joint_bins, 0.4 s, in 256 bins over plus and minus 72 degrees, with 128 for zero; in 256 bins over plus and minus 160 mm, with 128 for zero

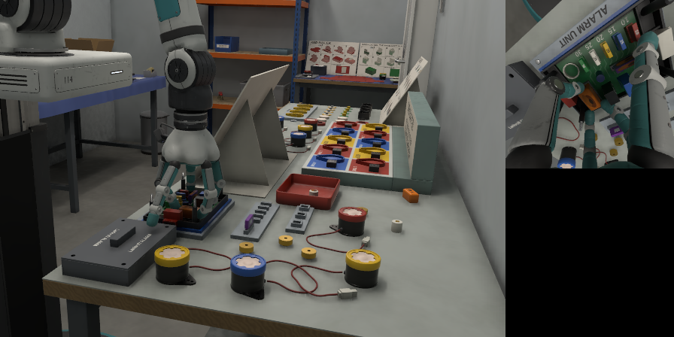R joints 13 34 129 -1 16 -16, 435 -85 841, 1 0 -100, 100 7 0, 41, tips 0 -28 147, 101 -33 139, 16 22 146, -18 25 147, -104 -33 137. Torso joints 734. Base. Camera 761 -900 1168, -24 93 -28, 97 26 4

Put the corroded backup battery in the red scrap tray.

128 126 129 128 130 128 42 128 128 128 128 128 128 128 128 128 128 128 128 131 129 130 128 128 128 128
